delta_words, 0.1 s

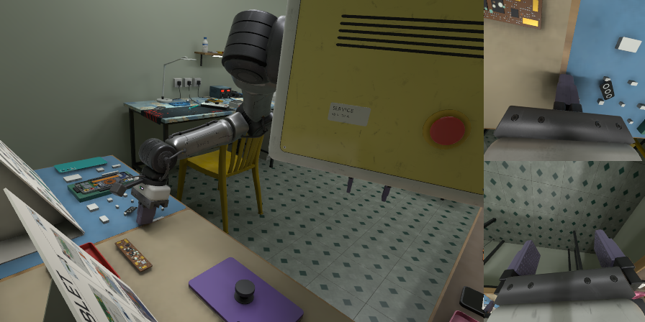R 434 402 844, 0 100 0, 92 0 -40, 94. L -214 443 664, -17 97 -17, -71 0 70, 0. Base. Camera 1310, 3 37 93, 100 -9 0

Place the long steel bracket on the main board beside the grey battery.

R near 1 L right 10 down 2 away 9 tipaway 0 B500500500
